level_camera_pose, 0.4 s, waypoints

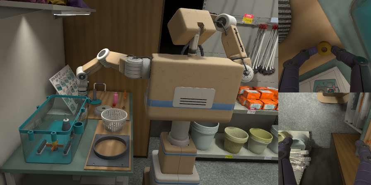R 381 237 1365, 0 100 0, -100 0 -4, 126, tips 0 -74 146, 0 74 147. L -350 687 1264, 0 100 0, -46 0 -89, 25, tips 0 20 146, 0 -21 147. Base. Camera 711, 3 37 93, 100 -7 0
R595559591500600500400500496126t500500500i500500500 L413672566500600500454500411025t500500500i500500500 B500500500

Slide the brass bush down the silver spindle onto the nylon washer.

L412662566500600500454500411010t500488496i500517494
